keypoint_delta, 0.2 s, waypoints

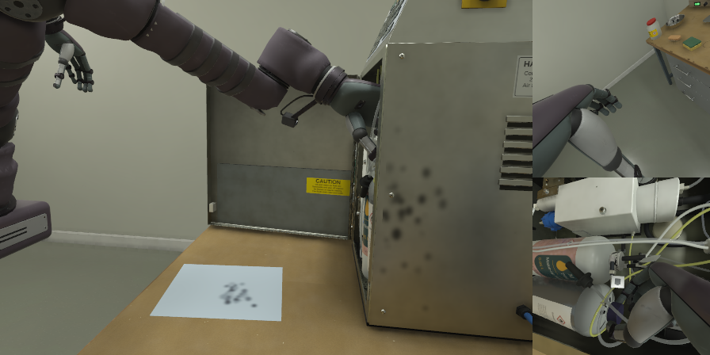R 202 75 576, 35 70 -63, 88 -1 48, 14, tips 15 20 140, 15 63 140, 7 35 76, -9 32 67, -22 32 60. L -537 -61 1090, 0 100 0, -16 0 -99, 114, tips 15 24 137, 21 -109 141, 4 -109 141, -13 -110 136, -28 -111 118. Camera 309, 0 17 99, 100 -2 0

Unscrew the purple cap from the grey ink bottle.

R483500487549500528519501524t502521495i502480493m500500494r500501495l500501495 L500500501500501499500501499
